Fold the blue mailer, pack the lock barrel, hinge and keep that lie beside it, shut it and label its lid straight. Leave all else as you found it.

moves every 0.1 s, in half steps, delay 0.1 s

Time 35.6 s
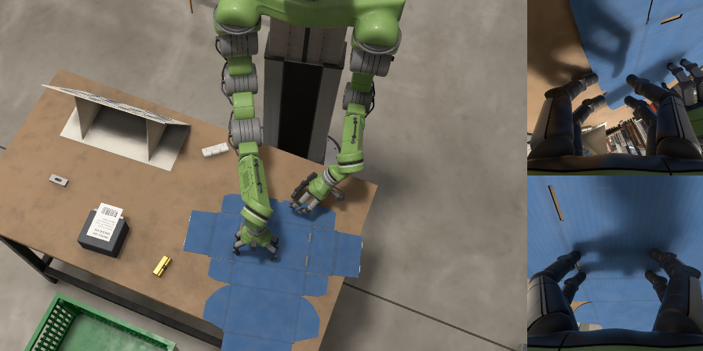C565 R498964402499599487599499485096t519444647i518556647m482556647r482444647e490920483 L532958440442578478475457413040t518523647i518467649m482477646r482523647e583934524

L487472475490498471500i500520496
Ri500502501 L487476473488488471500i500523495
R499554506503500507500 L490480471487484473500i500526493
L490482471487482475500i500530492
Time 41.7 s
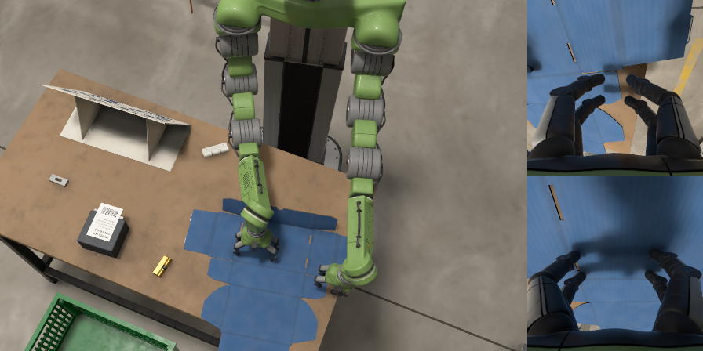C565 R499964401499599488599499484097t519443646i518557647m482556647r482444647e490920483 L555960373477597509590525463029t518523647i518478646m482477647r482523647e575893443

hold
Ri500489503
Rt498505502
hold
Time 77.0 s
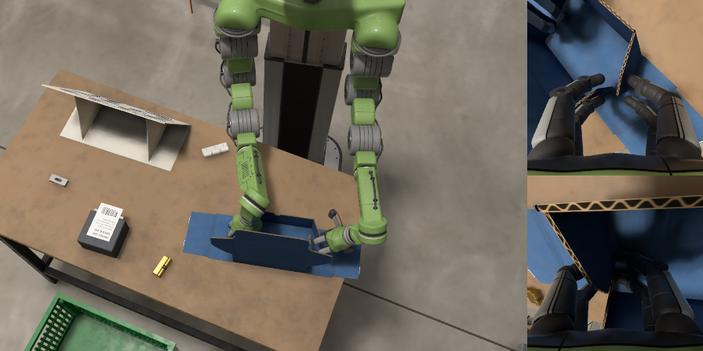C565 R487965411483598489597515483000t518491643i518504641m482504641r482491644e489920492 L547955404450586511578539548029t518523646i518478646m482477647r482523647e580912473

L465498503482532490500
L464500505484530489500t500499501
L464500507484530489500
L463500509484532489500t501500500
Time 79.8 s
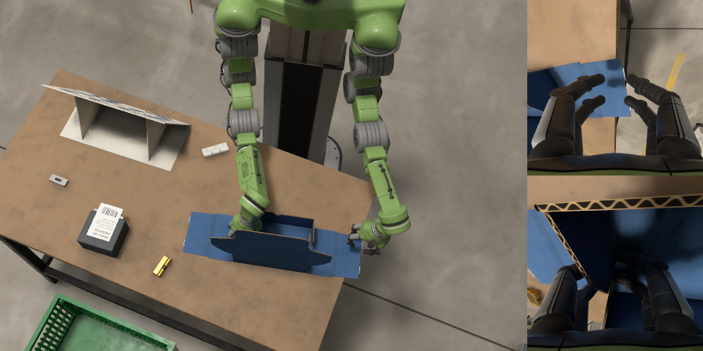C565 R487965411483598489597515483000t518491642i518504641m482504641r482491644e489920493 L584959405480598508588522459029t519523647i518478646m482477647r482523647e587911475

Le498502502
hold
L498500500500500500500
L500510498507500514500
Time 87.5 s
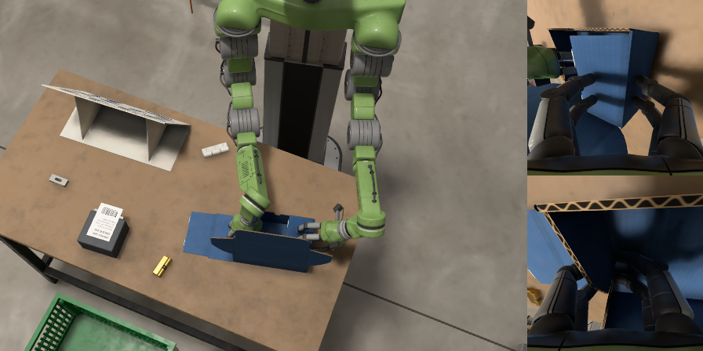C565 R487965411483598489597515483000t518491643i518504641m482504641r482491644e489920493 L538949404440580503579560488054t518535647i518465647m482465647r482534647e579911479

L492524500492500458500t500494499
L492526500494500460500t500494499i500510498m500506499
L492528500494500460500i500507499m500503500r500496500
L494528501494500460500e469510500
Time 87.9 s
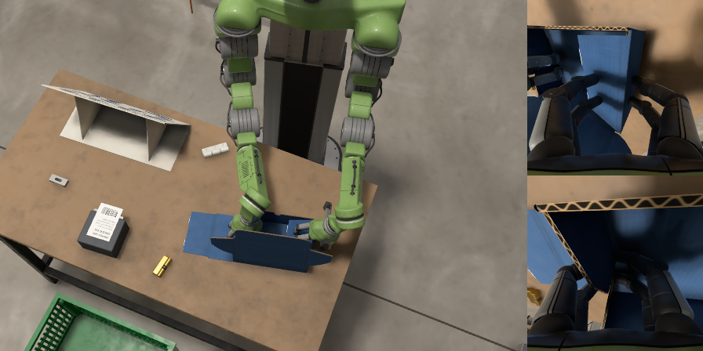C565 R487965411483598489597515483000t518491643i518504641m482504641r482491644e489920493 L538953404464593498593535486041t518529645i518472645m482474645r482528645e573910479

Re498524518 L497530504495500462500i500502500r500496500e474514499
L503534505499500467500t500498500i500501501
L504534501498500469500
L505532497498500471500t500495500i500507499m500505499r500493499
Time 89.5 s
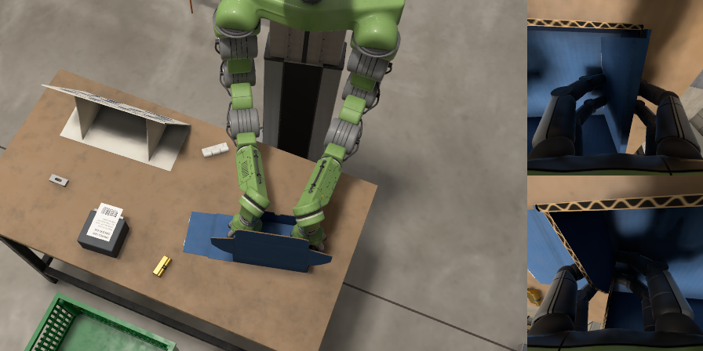C565 R487965411483598489597515483000t518492642i518504641m482504641r482491644e489920493 L540962404507600494599492486021t518518645i518481645m482481645r482518645e565913478

L509502498500500508500i500519493m500518494r500483493
L509502498503502523500t500490496i500518493m500516494r500482492
L509500498506502532500t500490496m500515494r500483492
L504498499506502532500t500487495i500517493m500516493r500480491
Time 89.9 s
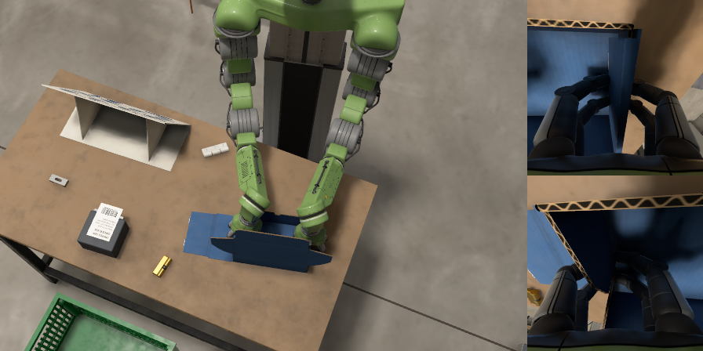C565 R487965411483598489597515483000t518491642i518504641m482504641r482491644e489920493 L541962404498600495599501485006t518512643i518491642m482490642r482512643e569913478

L500498500502502521500m500515494r500480492
L498498500t500488495i500518492m500517492r500480491
Lt500488495i500519491m500519491r500479490
Lt500487494i500521489m500520489r500478488
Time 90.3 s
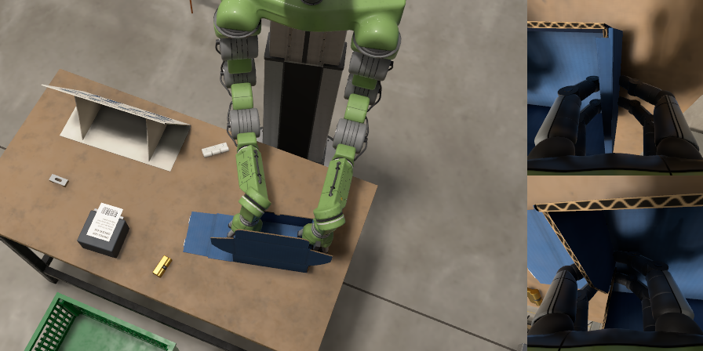C565 R487965411483598489597515483000t518491642i518504641m482504641r482491644e489920493 L541962404486599496598514485004t518511643i518491643m482490643r482510643e571914479

Lt500490495i500516492m500516492r500482491
L496500499500500498500t500496499i500506498m500505498r500494498
L496498499499500496500t500501500i500499500m500499500r500501500
L494498501499500494500t500501500i500499500m500499500r500501500
L494500501499500494500t500501500i500498500m500498500r500501500
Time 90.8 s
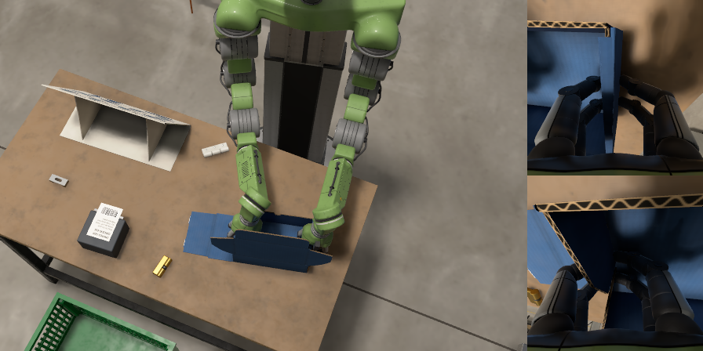C565 R487965411483598489597515483000t518491642i518504641m482504641r482491644e489920493 L541962404488599496598512485007t518513644i518489644m482489644r482512644e570914479

L496500501499500494500t500501500i500498500m500498500r500501500
L496494501499500494500t500505500i500492501m500493501r500505500
L496464499t500509501i500490502m500491502r500509501
L498430500500500502500t500510502i500491502m500491502r500510502
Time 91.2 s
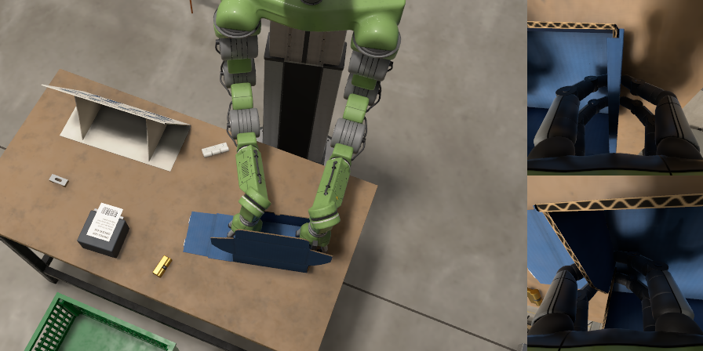C565 R487965411483598489597515483000t518492642i518504641m482504641r482491644e489920493 L541961404492600496599507485016t518517644i518485644m482485644r482517644e569912478

L502408498501500504500t500505502i500494502m500493502r500506502
L502414500503500507500t500500501i500501501m500500501r500500501
L493438505509500516500t500496501r500496501
L483468511515502526500t500496500
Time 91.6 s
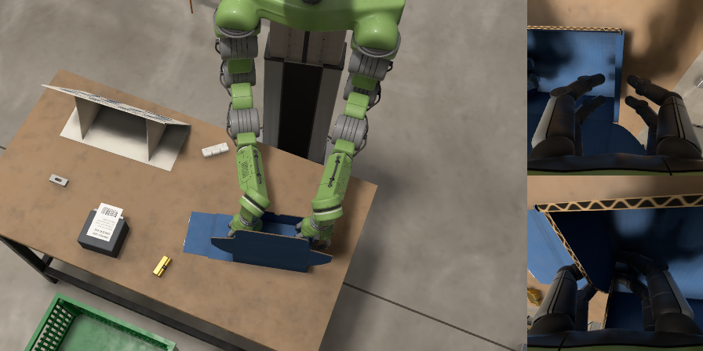C565 R487965411483598489597515483000t518492642i518504641m482504641r482491644e489920493 L540943404488599496598512485028t518523646i518479647m482478646r482523646e570903477

L480486510516502532500t500494498i500509497m500509497r500492497
L478492508511500535500t500499500i500501500m500501500r500499500
L483500505509500537500i500498501
L488506500507500538500
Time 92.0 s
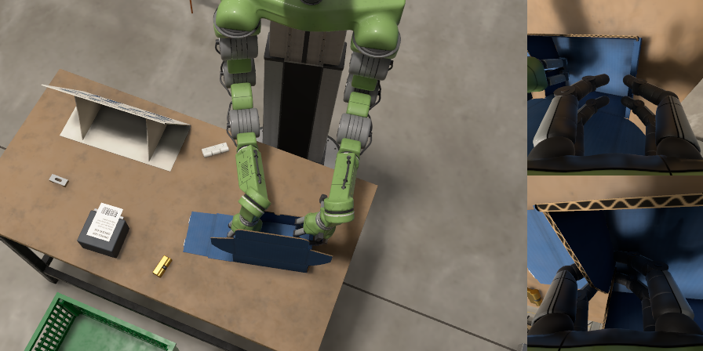C565 R487965411483598489597515483000t518491642i518504641m482504641r482491644e489920493 L536940406466594505593535486019t518519646i518484646m482483645r482518646e573901476

L495510495507500538500
L501514494505500536500
L503520495503500523500
L500530498
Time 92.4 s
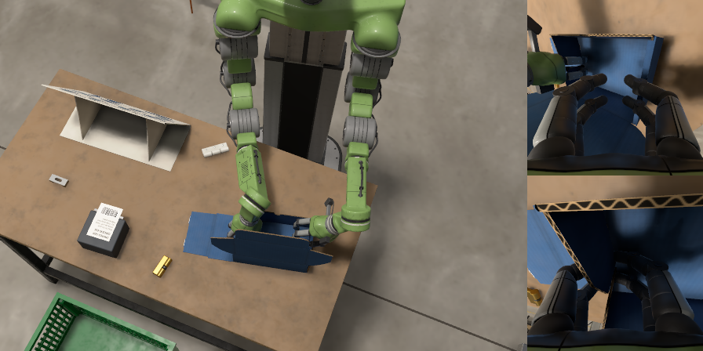C565 R487965411483598489597515483000t518491642i518504641m482504641r482491644e489920493 L534942406443582508581557488023t518520647i518480647m482481646r482520647e578905476

R502542513 L498532500
L498538502
L498536502r500507502
L495528503t501504501r500511503
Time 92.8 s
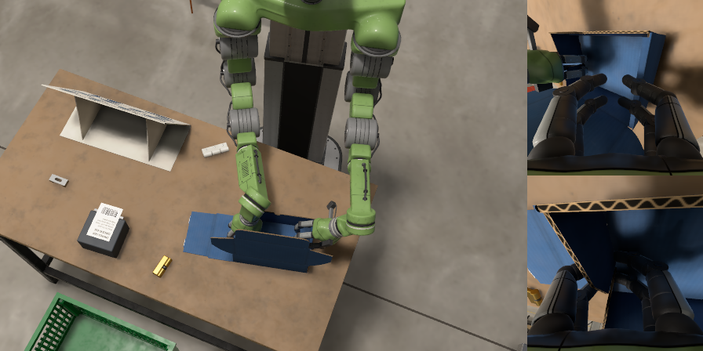C565 R487965411483598489597515483000t518491643i518504641m482504641r482491644e489920492 L535945405442581507580558487018t518515645i518480647m482481646r482511644e578906476

L493506503t501507502r500514504
L493484503504502499500r500516505
L499466506497502487500t500506502r500516505
L503458507491500476500t500501500r500512503
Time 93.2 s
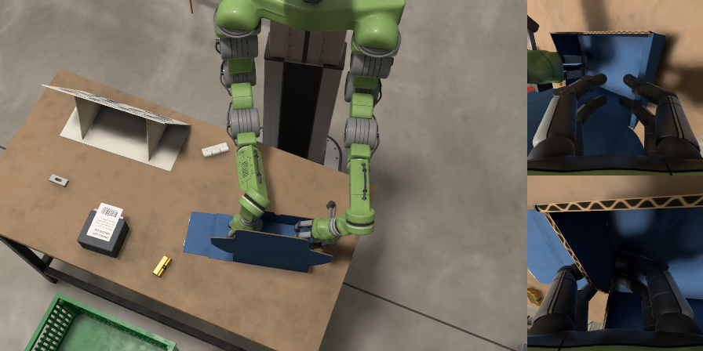C565 R487965411483598489597515483000t518492642i518504641m482504641r482491644e489920493 L534943405444582508581557487024t519521647i518480647m482481646r482521647e577904476

L501470506492498480500t500499500r500499500
L500488502t500498499r500494498
Lr500493498
hold
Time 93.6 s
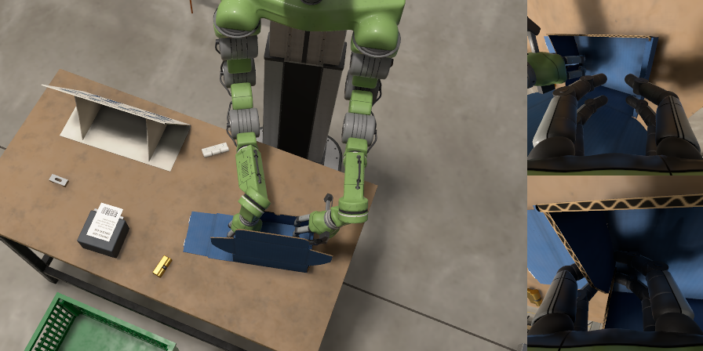C565 R487965411483598489597515483000t518492642i518504641m482504641r482491644e489920493 L535938406453588503587547486024t519520647i518480647m482481646r482523647e576902478

hold
hold
L502506498495500487500i500502499r500498499
L507510495491500476500t500495499i500509497m500508498r500491497
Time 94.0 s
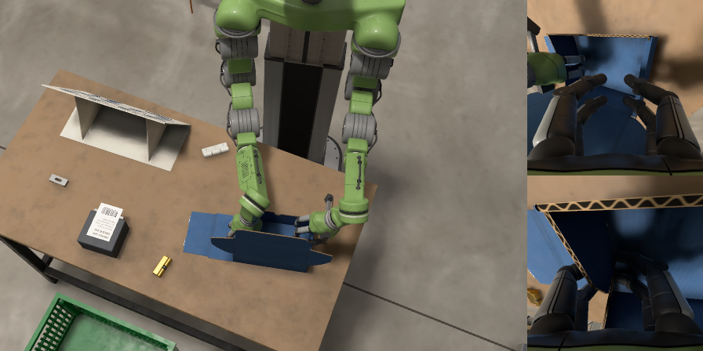C565 R487965411483598489597515483000t518492642i518504641m482504641r482491644e489920493 L535938406454588503587546486023t519520646i518480647m482481646r482520647e575902478

L509512494488498469500t500499500i500502500m500501500r500498500
L512514492488498469500t500497499i500505499m500505499r500495499
L514516493486498469500t500490497i500514495m500514495r500486495
R502540513t500515494i500482491m500483491r500522489 L512518492486498469500t500499500i500501500m500501500r500499500
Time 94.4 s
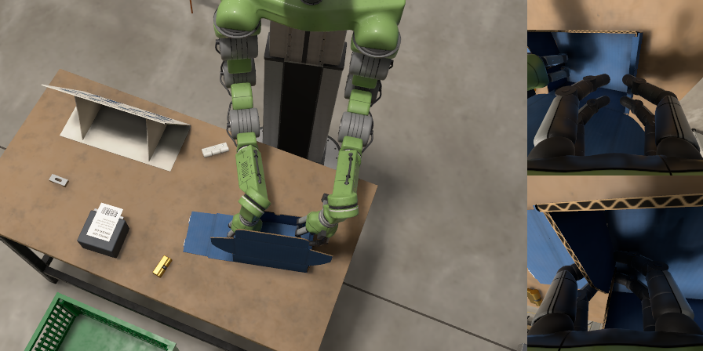C565 R487965411483598489597515483000t518492642i518504641m482504641r482491644e489920493 L539941405473596495595526483014t519516645i518486645m482486645r482514645e572904479

R502528513t500505498i500493497m500494497r500508497 L507526493488498471500t500503502i500494502m500495502r500505502
R502514513t500499500i500500501m500501500r500499500 L505538495491498474500
R502512513t500499500i500501500 L503550496494498478500r500505502
R500506510t500498500i500502500m500502500r500499499 L500554498495498485500t500498500i500502501m500502501r500499501
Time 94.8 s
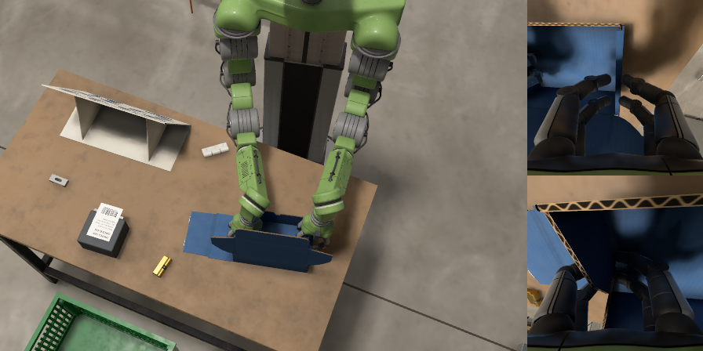C565 R487965412484598490597514483000t518490643i518505641m482505642r482489645e488920493 L541947403493599488599505484016t519517647i518484646m482485646r482515646e569908480

R494476507495500493500t500498500i500503500m500502500r500499499 L500536502t500495500i500504500m500504500r500496500
R489442506495498485500t501493501i500510502m500509501r500493500 Lt500495500i500505500m500505500r500495500
R485414501494496480500t501490503i500514504m500512503r500490502 Lt500495500i500505500m500505500r500495500
R488412500496496481500t500491503m500512504 Lt499500500i500505500m500505500r500495500e496510497
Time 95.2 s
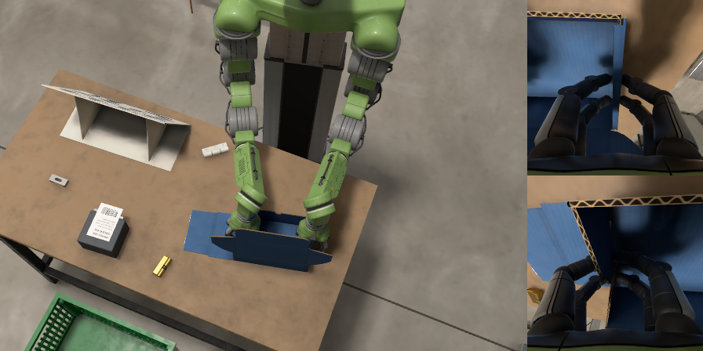C565 R486958413490599487598507483010t518485643i518511642m482511642r482485644e486917494 L541953403498599487599500484009t519513647i518488647m482488647r482513647e568911481

R486412499498496481500i500508503m500509503r500495502 Lt500498499i500502499m500502499r500498499
R480418500498498481500t500498501i500505502m500505502r500497501 L498502498t500489495i500514493m500515493r500485493
R450448496499498484500m500503501 L497500483t500479490i500527485m500527485r500472484
R416482493498498487500 L494500468t500475485i500534478m500534477r500465477
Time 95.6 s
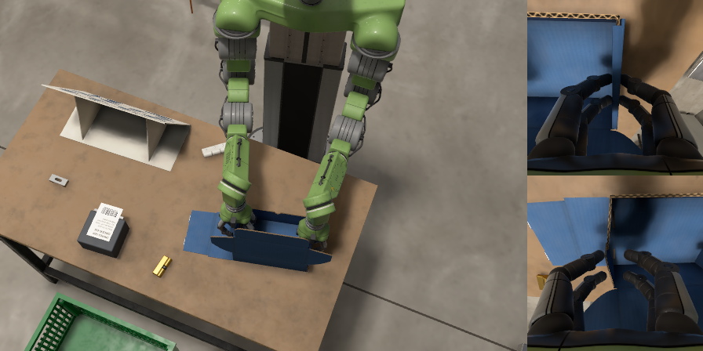C565 R482941412504599485599494486028t518478646i518522646m482521646r482478646e482908492 L541954402498599487599500484005t519511646i518490646m482490646r482511646e568912480

R396500491498498489500 L492500458t500476486i500533479m500534478r500466479
R393506493500496490500m500501500 L491500455r500467479
R396516497502492490500 L492498458
R404528503506484491500 L493500462
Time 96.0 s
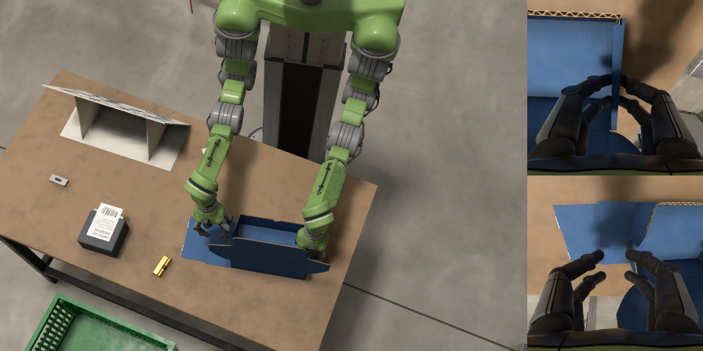C565 R462941410513598485598486488029t519477646i518522647m482522646r482477647e471906488 L539954393498599487599500484003t519510646i518491646m482490646r482509646e566909471

R417544508509476494500 L499506477
R430554512513472497500 L501514494
R440560514515470497500
R448556514513470498500 L501514504
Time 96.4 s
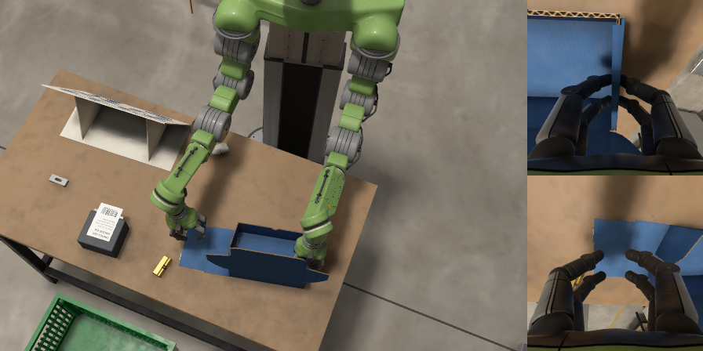C565 R445950411520598496598481504029t519477646i518522647m482523646r482477647e462906482 L539954389498599486599500484003t519510646i518491645m482490646r482509646e565908469

R470536508508480500500
hold
R502502500
hold
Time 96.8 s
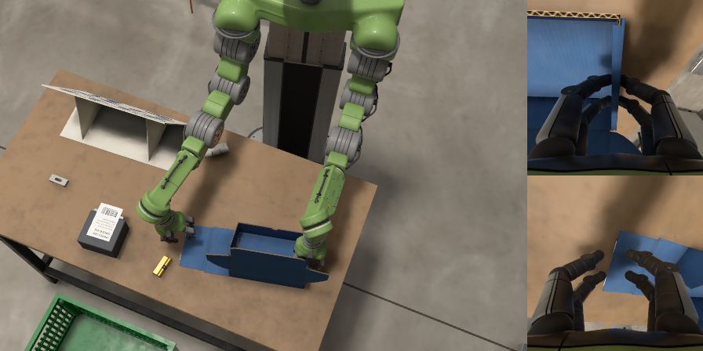C565 R439957413521598504597479514029t519477646i518522647m482523646r482477647e459906480 L538954389498599486599500484003t519510645i518491645m482490646r482510646e565908469

hold
R505508503 Le499496504
R511518508500502500500
R512524511
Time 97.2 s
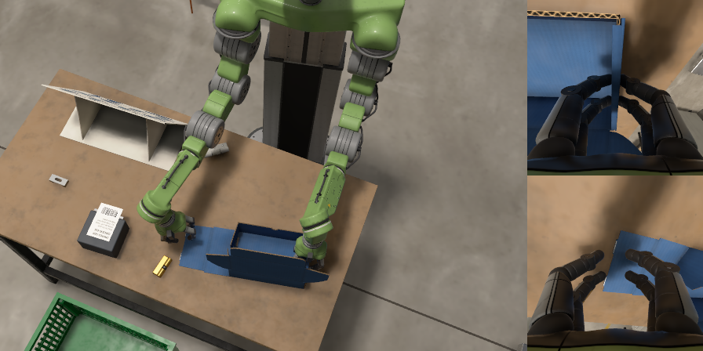C565 R440958413520598503597479514029t519477646i518522647m482523646r482477647e460907481 L538954389498599486599500484003t519510645i518491645m482490646r482510646e565907469

R512526511500504500500
R511522506
R513522505
R516516501
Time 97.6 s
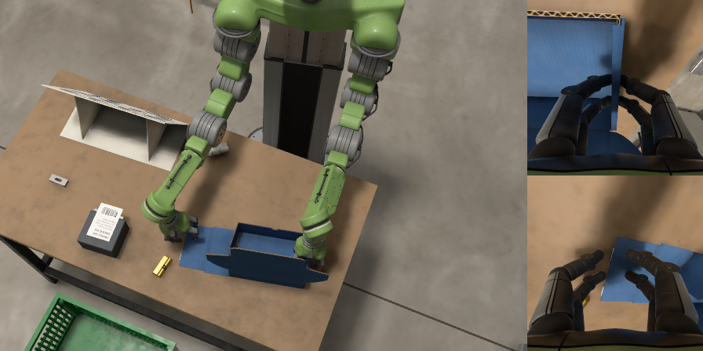C565 R442963415521598503597479512029t519477646i518522647m482523646r482477647e461911483 L538954389498599486599500484003t519510645i518491645m482490646r482509646e565907469

R520510500500500498500
R515502497501500486500
R507500497504500470500
R498498498504500460500
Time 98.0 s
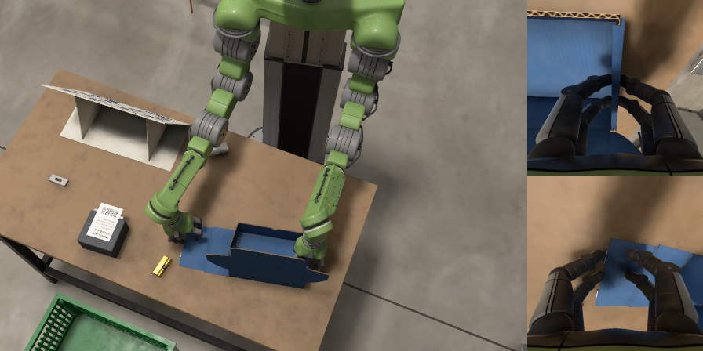C565 R444964415526597503596474512029t519477646i518522647m482523646r482475647e460909481 L538954389498599486599500484003t519510645i518491645m482490646r482510646e565907469

R498498500502500462500r500503500
R502496502487500473500r500504500
R507496507473498484500r500505500
R508494510463498492500
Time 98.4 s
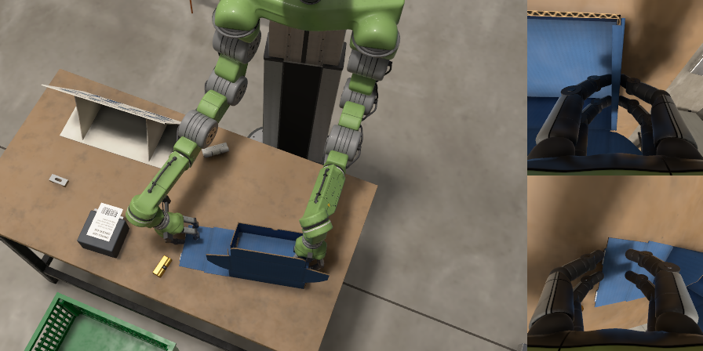C565 R444963415546589499588454513028t519478646i518522647m482523646r482473647e455908483 L538954389498599486599500484003t519510645i518491645m482491646r482510646e565907469

R508494510460498494500t500499501r500508499
R507496507460498494500r500510498
R507498506460498494500r500512498
R509500506460498494500r500513497
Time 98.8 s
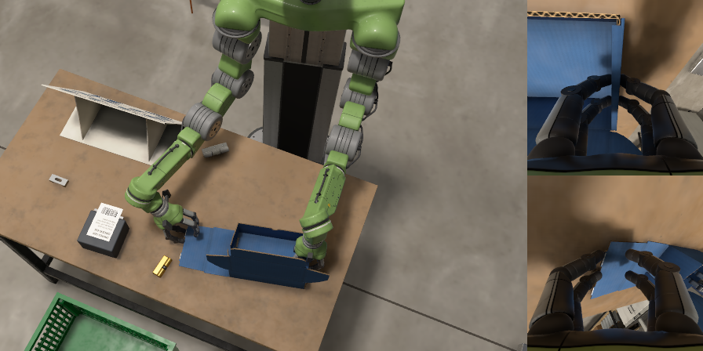C565 R444962416549584476586457526028t519478647i518522647m482523646r482471648e458918495 L539954389498599486599500484003t519510645i518491645m482491646r482510646e565907469

R509500506462502494500t500498500r500514497
R514500503474514497500r500514497 L501514504
R516502499488528498500r500515496
R519502496498538498500r500514496
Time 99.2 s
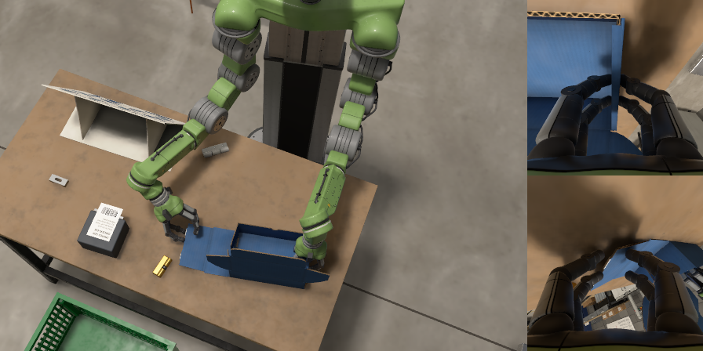C565 R445961416548576455588461528029t519477646i518522647m482523646r482473647e463925505 L539954389498599486599500484003t519510645i518491645m482491646r482510646e565907469

R519502496500540498500r500514496
R519502496498540498500
R517500495500538498500r500514497
R514496493503536496500
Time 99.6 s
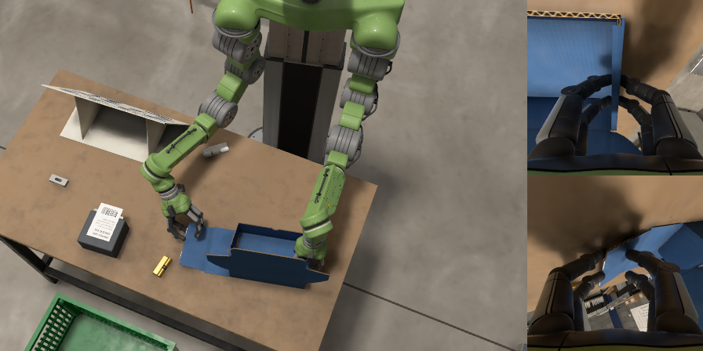C565 R446961415533575443592461502029t518477646i518522647m482523646r482476646e470929513 L539954389498599486599500484003t519510645i518491645m482491646r482510646e565907469

R510492490505536497500
R507490487507534495500
R507488487511530494500t500501500
R507482487518520489500r500508498
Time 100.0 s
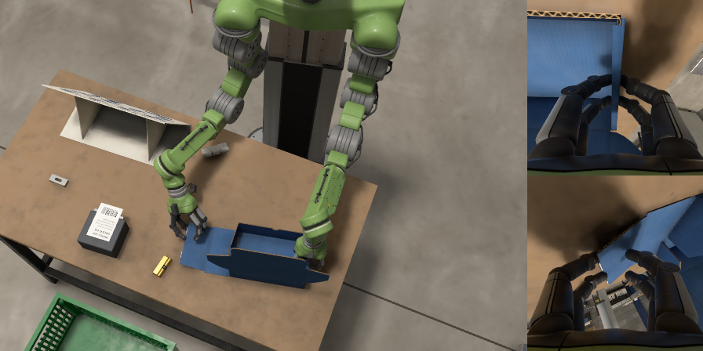C565 R447959413520577440589459478030t519476647i518522647m482523646r482481646e473928514 L539954389498599486599500484003t519510645i518491645m482491646r482510646e565907469

R509478487526508483500r500506498
R511472486528496481500r500504499
R515472487526488483500r500502500
R518470489524480484500r500501500
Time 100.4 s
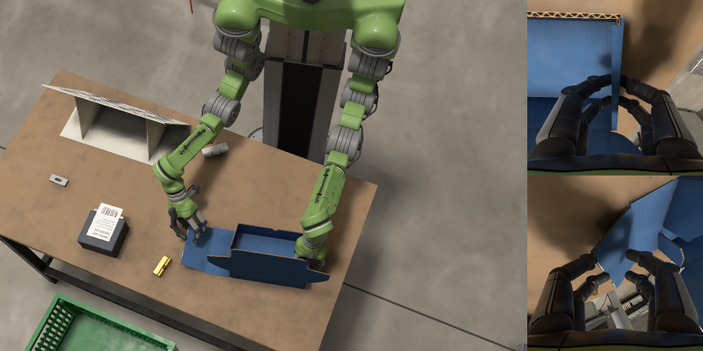C565 R448955411526584453583456467030t519476647i518522647m482523646r482484645e468921504 L539954389498599486599500484003t519510645i518491645m482491645r482510646e565907469

R520472490521474486500r500499501
R520470490519470486500r500498501
R520474492517472487500t500503499r500496502
R515482495510480492500r500495502
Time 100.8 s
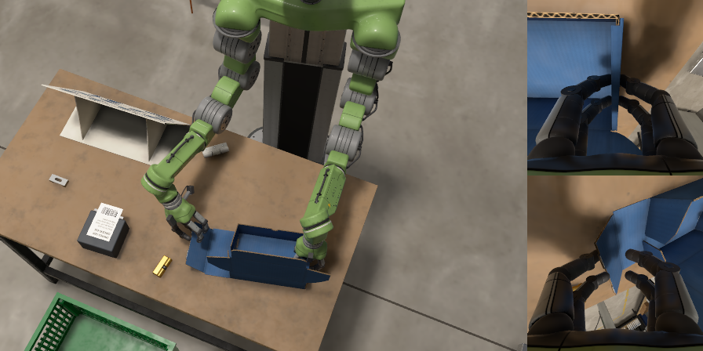C565 R451949410541586470584452475031t519475647i518522647m482523646r482483645e462911493 L539954389498599486599500484003t519509645i518491645m482491645r482510646e565907469

Rt500504499r500495502
R506498499502498498500r500495502
Rt500503499r500496501
R502498500r500498500
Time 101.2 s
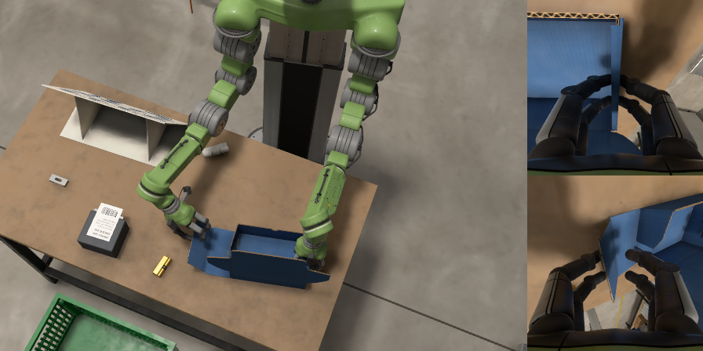C565 R453948410544586476584451478029t519477647i518522647m482523646r482478647e462909491 L539954389498599486599500484003t519509645i518491645m482491645r482510646e565907469

Rr500499500
Rr500501500
R502500502t499502500
R502498502t499501500
R502498502
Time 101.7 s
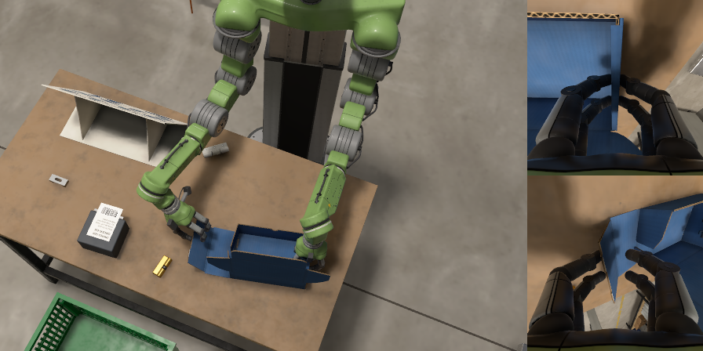C565 R453948410544586476584451478028t518478646i518522647m482523646r482477647e462909491 L539954389498599486599500484003t519509645i518491645m482491645r482510646e565907469

Rt500501500
hold
Rt501501500
R511486496498494498500 Le499496504
R527464489499482494500
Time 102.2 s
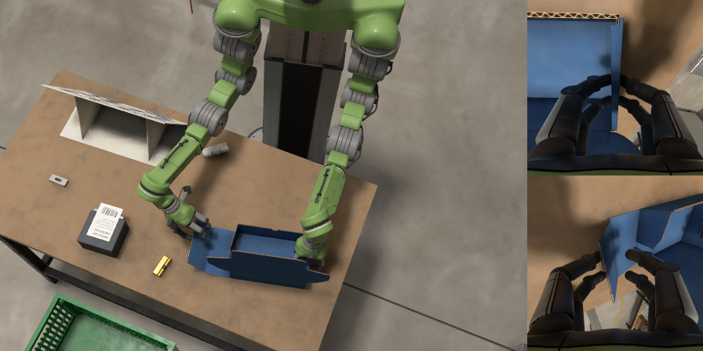C565 R454947410545586476584450479029t518477647i518522647m482523646r482477647e462908491 L539954389498599486599500484003t519510645i518491645m482491645r482510646e565906469

R540448482497476493500
R549448481499478494500
R555448483499486496500
R560450486
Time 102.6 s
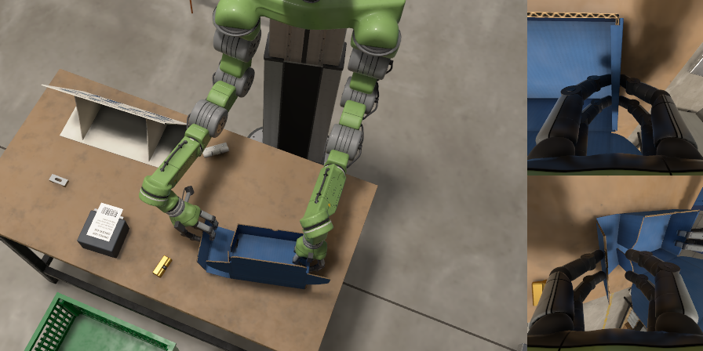C565 R463936406552584483584447492029t519477647i518522647m482523646r482477647e462900486 L539954389498599486599500485003t519509645i518491645m482491645r482510646e565906469

R555476489500498502500
R542520492501500506500 Lt500478488i499533480m499533479r499467480
R540546494503502507500
R549540490501500504500
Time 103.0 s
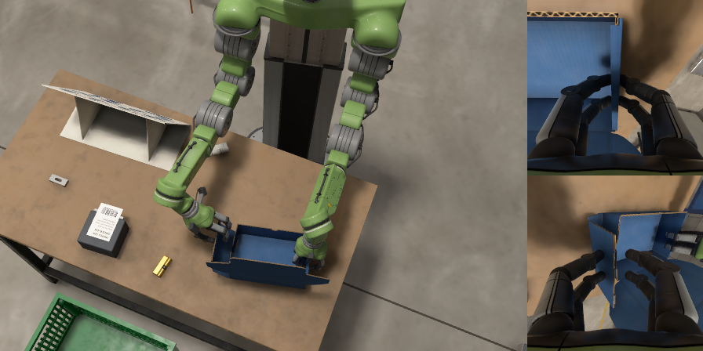C565 R472937405549586483586449492028t519478647i518522647m482523646r482477647e467901486 L539954389498599486599500485003t519509645i518491645m482491645r482510646e565906469

R562524486500500502500t500500499
R568514485500500502500
R540498492
R485480503t500499501
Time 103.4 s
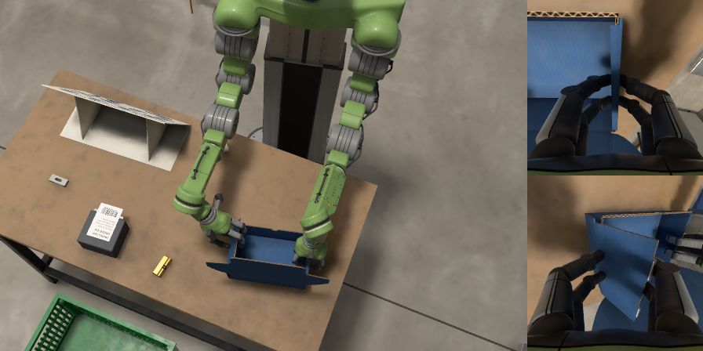C565 R484941402547587484587451492029t519478646i518523647m482523646r482477647e472904485 L539954389498599486599500485003t519509645i518491645m482491645r482510646e565906469

R440468514
R423468519
R419474518
R419480518
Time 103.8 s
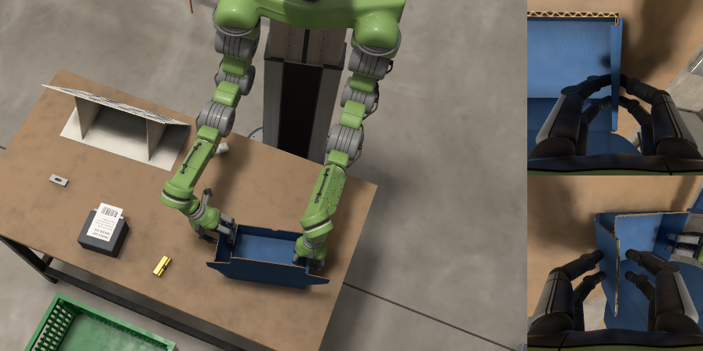C565 R470935405548586483587451492030t519477647i518523647m482523646r482477647e466899486 L539954389498599486599500485003t519509645i518491645m482491645r482510646e565906469

R419482518t500495500i500506500m500506500r500494500
R421484517t500494500
R422484515
R421486517
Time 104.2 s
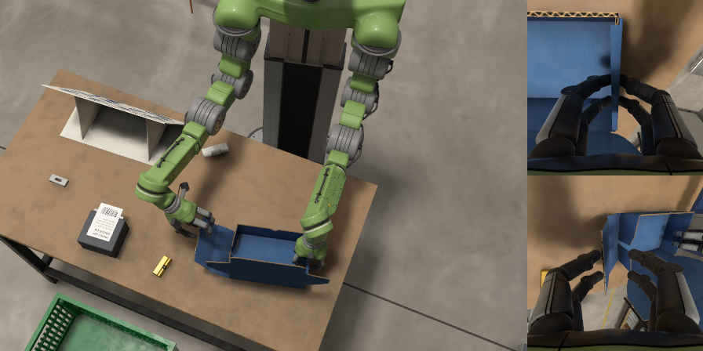C565 R453931408548586483586450492040t519471647i518528647m482528646r482472647e459894485 L539954389498599486599500485003t519509645i518491645m482491645r482510646e565906469

R440488514
R470494506
hold
hold
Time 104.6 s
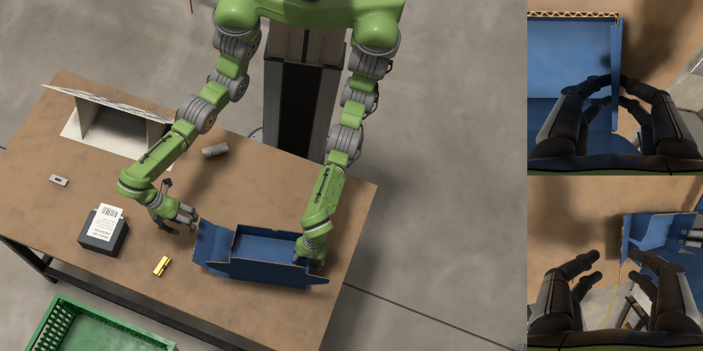C565 R445930410548586483586450492041t519471647i518529647m482529646r482471647e454892484 L539954389498599486599500485003t519509645i518491645m482491645r482510646e565906469

hold
hold
R487530483509500498500
R474560468517500495500t500498500i500503500m500502500r500498500
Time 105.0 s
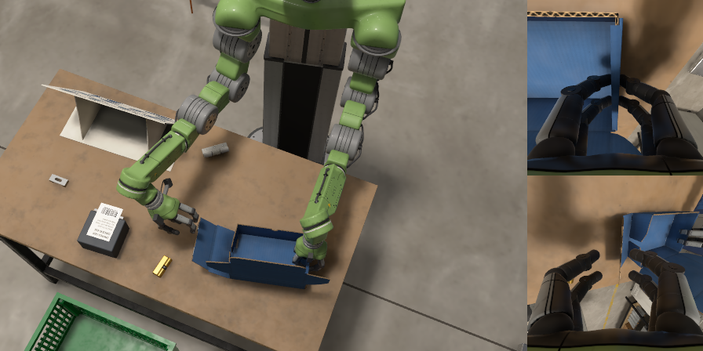C565 R444932409548586485586450491041t519471647i518529647m482529646r482471647e453892482 L539954389498599486599500485003t519509645i518491645m482491645r482510646e565906469

R475572471516500493500
R487566483508500491500t500498500m500502500r500498500
R509558494500500490500t500497500i500503500m500503500r500497500
R532546494497500487500
